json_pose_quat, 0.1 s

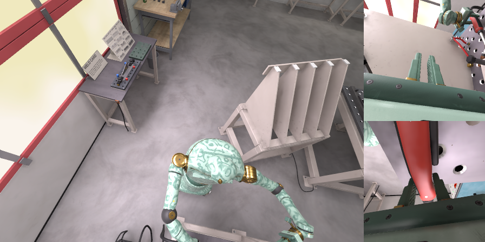R 564 -93 42, -4 -31 -95, 100 6 -6, 34. L 453 358 346, 50 -86 1, -1 -1 -100, 14. Base. Camera 344 -269 1351, -49 0 -87, -15 98 8
{"right": {"position": [0.564, -0.093, 0.042], "rotation": [0.092, 0.673, 0.723, -0.127], "gripper": 0.034}, "left": {"position": [0.453, 0.358, 0.346], "rotation": [0.180, -0.189, 0.679, -0.686], "gripper": 0.014}, "base": [0.000, 0.000, 0.000]}

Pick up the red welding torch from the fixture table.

{"right": {"position": [0.560, -0.101, 0.093], "rotation": [0.090, 0.673, 0.723, -0.126], "gripper": 0.000}, "left": {"position": [0.452, 0.358, 0.347], "rotation": [0.181, -0.188, 0.679, -0.687]}}
